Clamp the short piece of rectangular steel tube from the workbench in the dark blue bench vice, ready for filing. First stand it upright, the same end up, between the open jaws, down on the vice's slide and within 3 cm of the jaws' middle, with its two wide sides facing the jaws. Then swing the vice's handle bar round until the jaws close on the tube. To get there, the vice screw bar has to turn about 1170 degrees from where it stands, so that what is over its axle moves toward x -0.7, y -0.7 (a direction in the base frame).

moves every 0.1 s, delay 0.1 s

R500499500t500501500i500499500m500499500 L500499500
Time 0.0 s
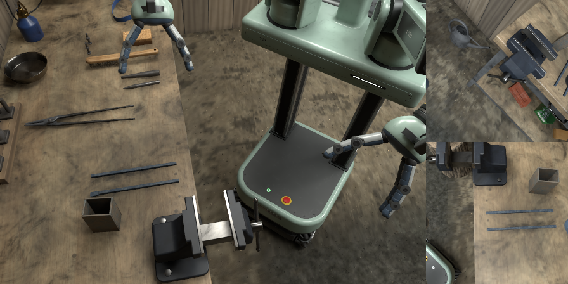C553 R465631401502576435402490485126t500425646i512574647m488574647e483595454 L565644333432563462431462561126t500575645i512426647m488426647e612613380

R498504496500503500500t500512500i500488500m500488500
R494511489499507500500
R489520481498512500500t500510499i500490499m500490499
R485527473496518500500t500507499i500491499m500491499
R483531470495522501500t500506500i500496500m500496500
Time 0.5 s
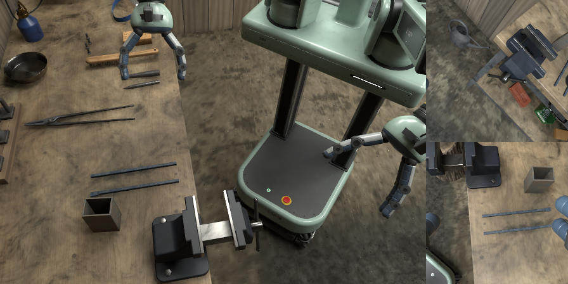C553 R463635397496575434401490494105t500438646i512560647m488560647e483598452 L565644333432563462431462561126t500575645i512426647m488426647e612613380

R483532469495524501500t500502500i500499500m500499500
R483531470495525501500t500505502i500491501m500491501
R484530470495525501500t500501500i500498500m500498500
R485529471495525501500t500503500i500496500m500496500
R486528472495525501500t500517499i500488500m500488500
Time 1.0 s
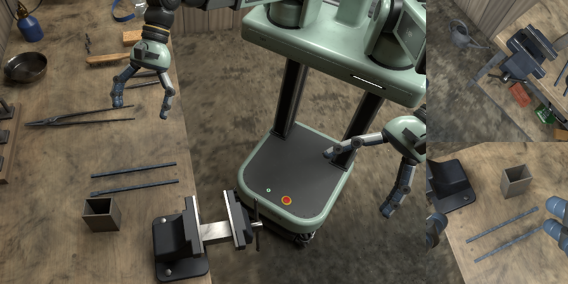C553 R454649384472570434405490529092t500444646i512553647m488553647e489611442 L565644333432563462431462561126t500575645i512426647m488426647e612613380

R486527473495525501500t500500499i500502500m500502500
R485527473495525501500
R485527472495524501500
R485527472495524501500
R485528471495524500500
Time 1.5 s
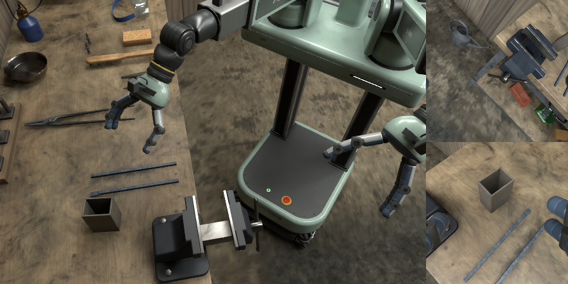C553 R448661373450566444421492561092t500445645i512554647m488554647e494623428 L565644333432563462431462561126t500575645i512426647m488426647e612613380

R485528471495525500500
R484529470495525500500
R483530469496525501500
R482532468496525501500
R481534466495524501500
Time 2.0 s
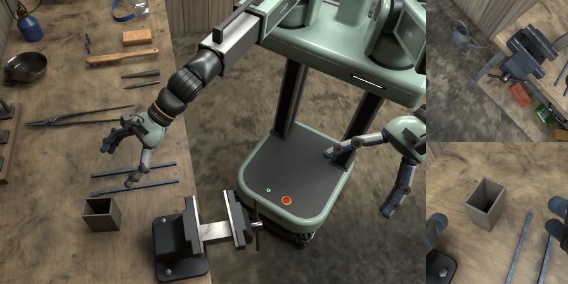C553 R439675359431562463451496587093t500444645i512555647m488555647e495637403 L565644333432563462431462561126t500575645i512426647m488426647e612613380

R482531468496520501500
R485526473497514500500
R490517483498508500500
R495509491
hold
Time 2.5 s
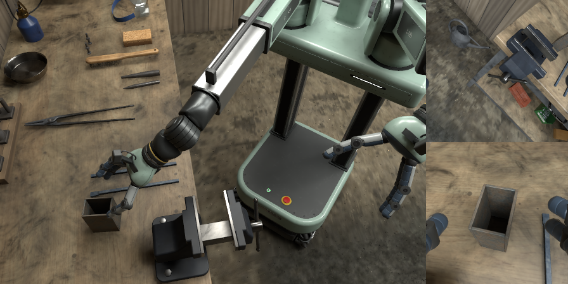C553 R433685350424560475469500595093t500444645i512555647m488555647e492646387 L565644333432563462431462561126t500575645i512426647m488426647e612613380

hold
hold
hold
hold
R499498501
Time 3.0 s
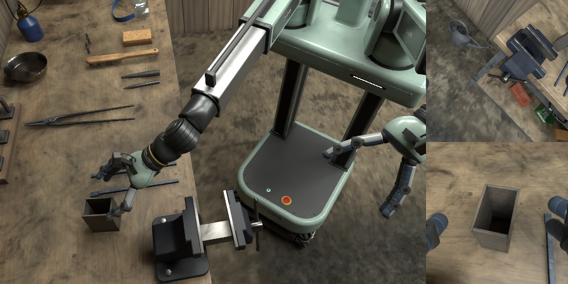C553 R433685349424560475469500595093t500444645i512555647m488555647e492647386 L565644333432563462431462561126t500575645i512426647m488426647e612613380

hold
hold
hold
R495507499t500508501i500494500m500494500
R490516497t500511501i500489500m500489500
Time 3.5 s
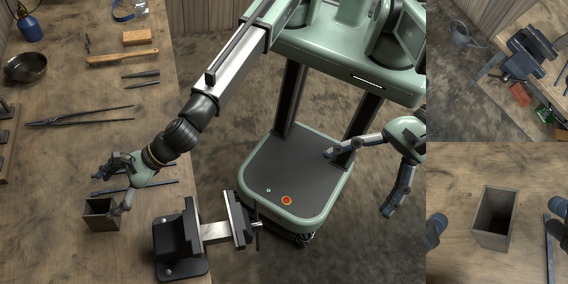C553 R433685349424560475469500595093t500445645i512554647m488554647e492646386 L565644333432563462431462561126t500575645i512426647m488426647e612613380

R483526494t500501500i500501500m500501500
R481529492t500508500i500495500m500495500
R483526493t500498500
R487520496t500501500i500496500m500496500
R492511498t500501500i500497500m500497500
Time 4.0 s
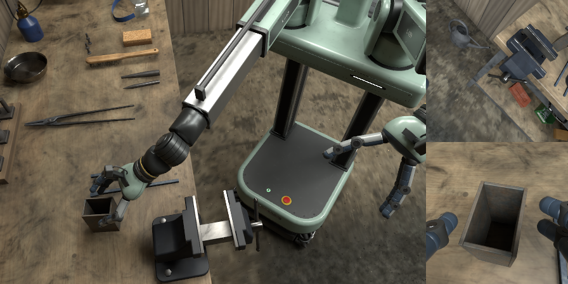C553 R427695347424560475469500595076t500453646i512546647m488546647e486655384 L565644333432563462431462561126t500575645i512426647m488426647e612613380

hold
R499501500t500503500
Rt500511499i500491499m500491499
Rt500501500i500499500m500499500
Rt500498500i500501500m500501500
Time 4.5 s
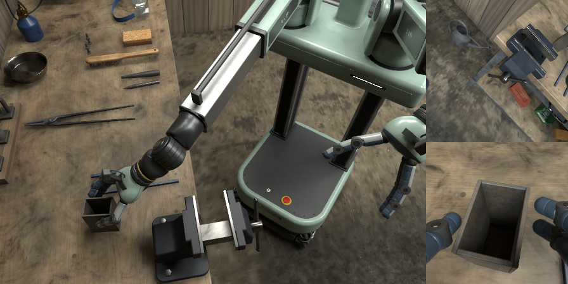C553 R425697347424560475469500595063t500460646i512540647m488540647e484657383 L565644333432563462431462561126t500575645i512426647m488426647e612613380

Rt500509500i500490500m500490500
hold
Rt500512500i500488500m500488500
Rt500502499i500498499m500499499
Rt500514496i500488497m500492498
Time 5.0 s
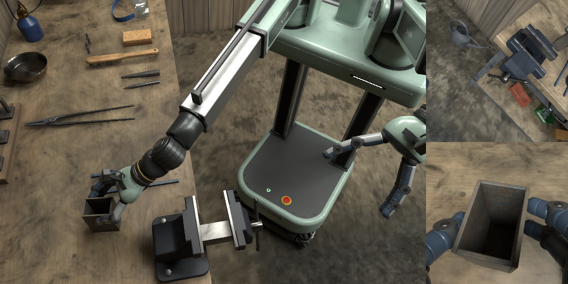C553 R425697347424560475469500595050t500466646i512534647m488531647e484657383 L565644333432563462431462561126t500575645i512426647m488426647e612613380

R500499500501500500500t500528490i500478494m500482495
Rt500534487i500473492m500476493
Rt500532487i500473492
Rt500534487i500469491m500473492
hold
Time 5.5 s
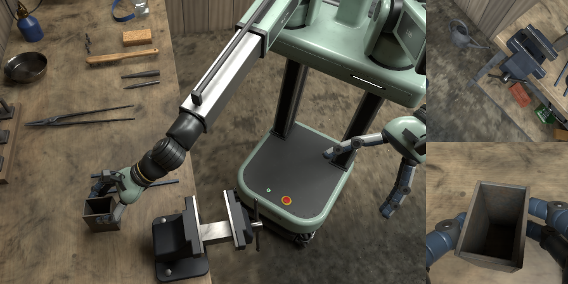C553 R425698346424560476469499595045t500469644i512533646m488530646e484657382 L565644333432563462431462561126t500575645i512426647m488426647e612613380

R501493501
R501484501
R505471500499496500500
R511458499499489500500
R517451499500482500500
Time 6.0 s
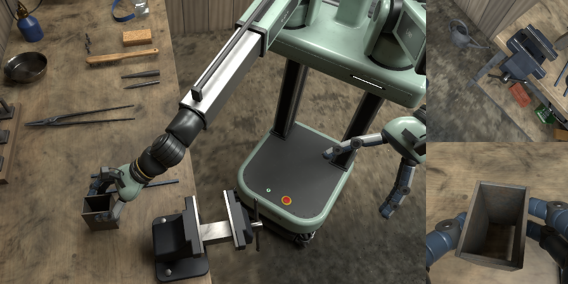C553 R426691346425561473466500594045t500469645i512533647m488530646e485651384 L565644333432563462431462561126t500575645i512426647m488426647e612613380

R521450499500478500500
R521453499500476500500
R521457499499476500500
R521461499499476500500
R522464498500476500500
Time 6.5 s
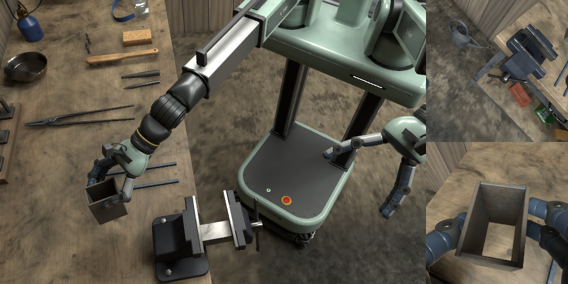C553 R435673345439561450437500577045t500469645i512533647m488530646e487636396 L565644333432563462431462561126t500575645i512426647m488426647e612613380

R525467497500476500500
R526471497500476501500
R529474497500476501500 L499504500
R530478497500476500500 L496511499500501500500
R532481496500476500500 L491523497499502500500
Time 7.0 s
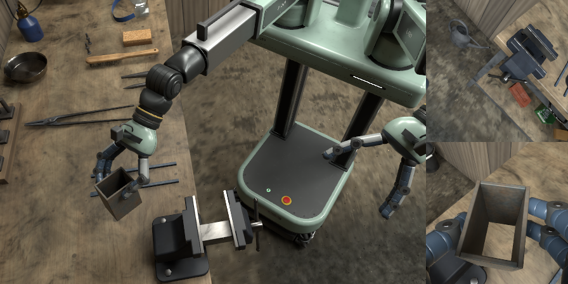C553 R445663343457561433416500554045t500469645i512533647m488530646e486628403 L565645333432563462431462561126t500575645i512426647m488426647e612613380

R533485496500476500500 L486535495498504501500
R534489496499476500500 L482546493498506501500
R535491495499476500500 L480553492497507501500
R536493495500476500500 L479556491497507501500
R537495495500476500500 L479558491497507501500
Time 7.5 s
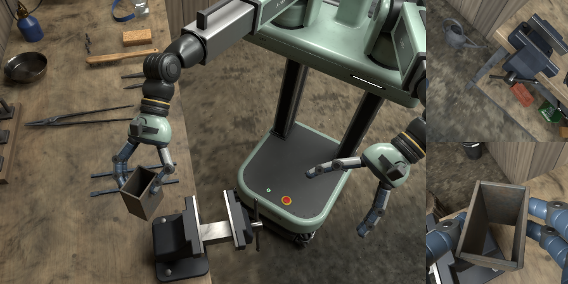C553 R461658340485561422402500519045t500470645i512533647m488530646e486624408 L557664330428561466436463568126t500575645i512426647m488426647e607629375

R537497495500476499500 L478558491497507501500
R538498494500476499500 L478558491497507501500
R539498494500476499500 L479556492497507501500
R541498493500476500500 L480553492498506501500
R543500493500476500500 L483545493498505501500
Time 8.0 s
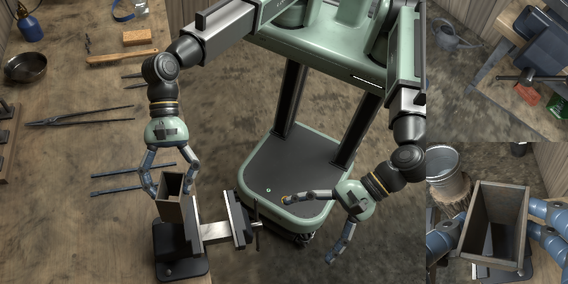C553 R476658337510561421401500488045t500470645i512533647m488530646e485623406 L548686326424558471444465575126t500575645i512426647m488426647e603646369

R545504493500476500500 L487534495
R542507494500480500500 L492522497
R535508495500486500500
R524506497
R513503499500497500500
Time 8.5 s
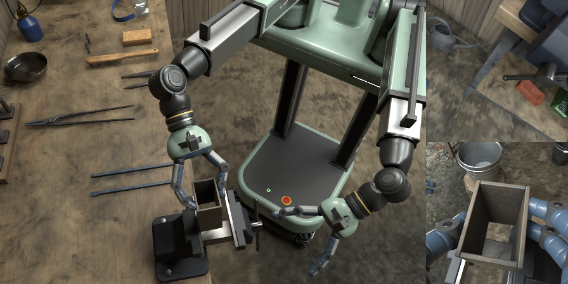C553 R494661334532561427408500460045t500470645i512533647m488530646e488626400 L544699324423557472447465577126t500575645i512426647m488426647e599658365

hold
hold
hold
hold
hold
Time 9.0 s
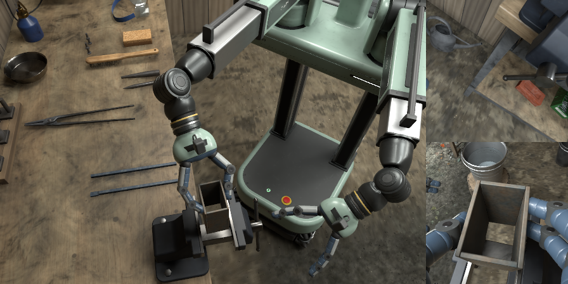C553 R496662334533561428409500459045t500470645i512533647m488530646e490627399 L544698324423557472447465577126t500575645i512426647m488426647e599658365

L500498501
L500497501
hold
hold
hold
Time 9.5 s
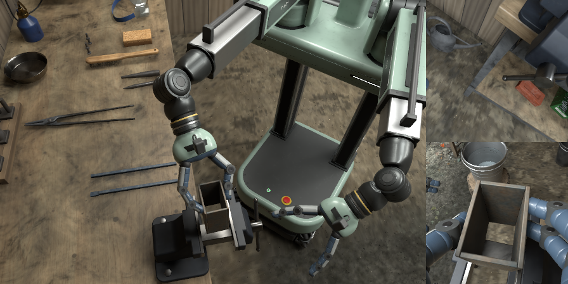C553 R496662334533561428409500459045t500470645i512533647m488530646e490627399 L544698324423557472447466577126t500575645i512426647m488426647e599658365

R500506501500502500500 L501499501
R501517502500504500500t500532488i500469490m500472491
R501531502500504500500
R501538502
R500538502
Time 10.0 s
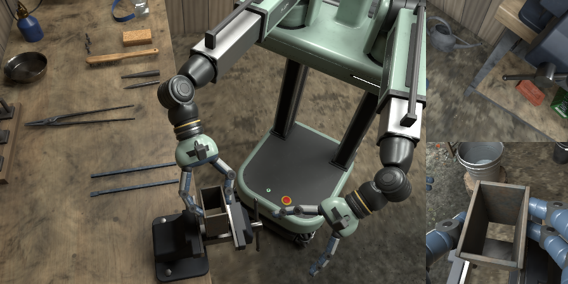C553 R496671334530561427407500462045t500469645i512533647m488530646e491634400 L544698324423557472447465577126t500575645i512426647m488426647e599658365

R500532502
R500523502
R501515502
R500507501
R500502501
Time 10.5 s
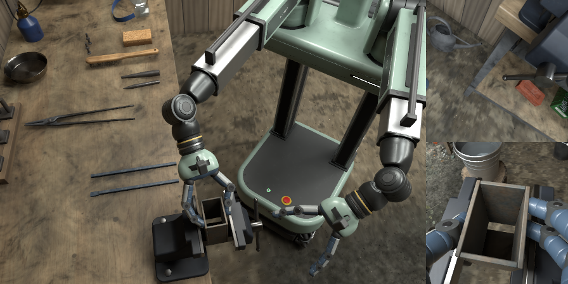C553 R496681334530561426407500462045t500469645i512533647m488530646e492643400 L544698324423557472447465577126t500575645i512426647m488426647e599658365

hold
hold
R500501501t500517495i500484496m500486496
Rt500501500i500499500m500499500
Rt500498500i500502500m500502500
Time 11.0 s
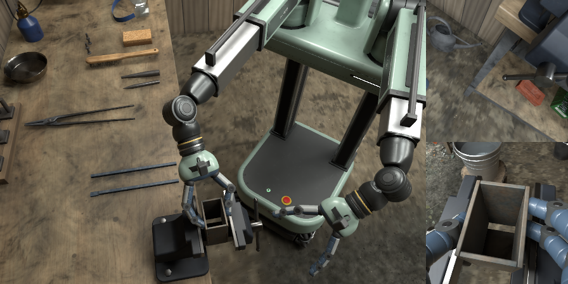C553 R496682334530561426407500462046t500469645i512533647m488530646e492644400 L544698325423557472447465577126t500575645i512426647m488426647e599658365

Rt500497500i500504500m500504500
Rt500491500i500510500m500512500
R499499501t500476500i500521500m500523500
R498493505t500477500m500521500
R496484510t500486500m500516499
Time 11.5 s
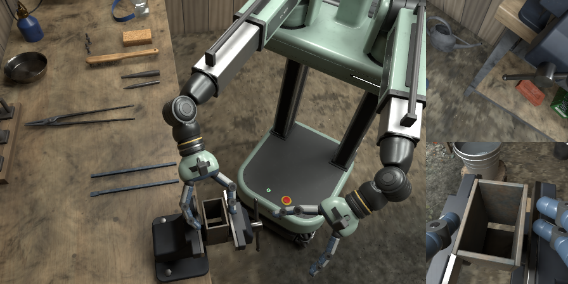C553 R496682334530561427407500462080t500451646i512549647m488547647e492644400 L544698325423557472447465577126t500575645i512426647m488426647e599658365

R493474518t500496500m500506499
R490466526m500501500 L498499500
R487462533 L492499499
R484460538 L485499498500501500500
R483462538 L478499497
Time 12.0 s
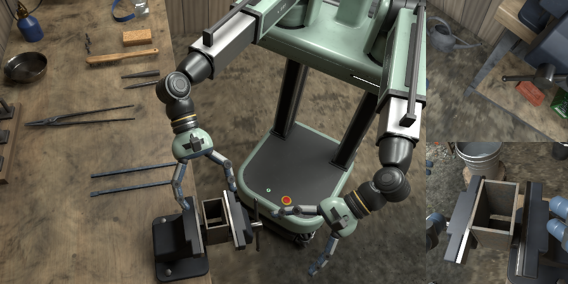C553 R493671343530561426407500462096t500443645i512556647m488556647e489636407 L543698324423557472447466577126t500575645i512426647m488426647e598658365

R484466537 L476499496
R488474529 L478499496
R491481522 L482499497
R495489512 L489500498
hold
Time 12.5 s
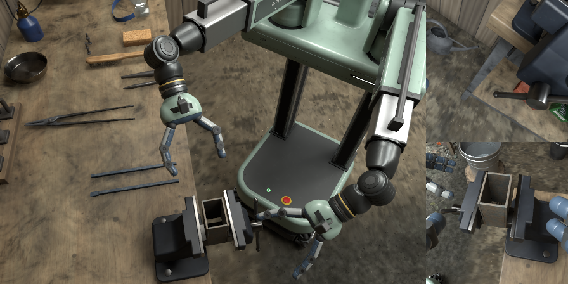C553 R487659357530561426407500462096t500443645i512556647m488556647e485625420 L534698323423557473447465578126t500575645i512426647m488426647e591658362

hold
hold
hold
hold
hold
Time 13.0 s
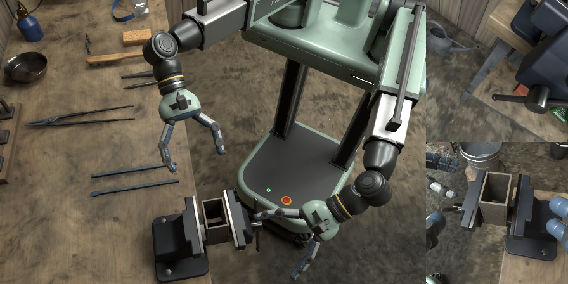C553 R487658357530561427407500462096t500443645i512556647m488556647e485624421 L533698323423557473447465578126t500575645i512426647m488426647e590658362

hold
hold
L499500506
L498501514500499500500
L496504523
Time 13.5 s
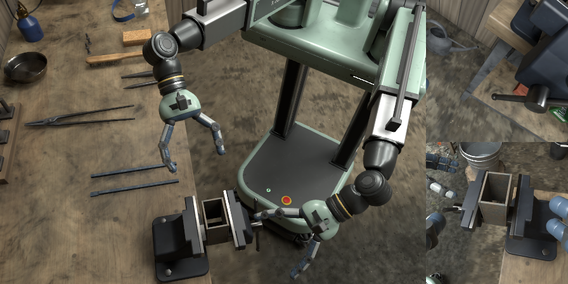C553 R487658357530561427407500462096t500443645i512556647m488556647e485624421 L533699324423557473447465578126t500575645i512426647m488426647e590658364

L495508529
L494518533
L493530534
L494547527
L496557515t500503499
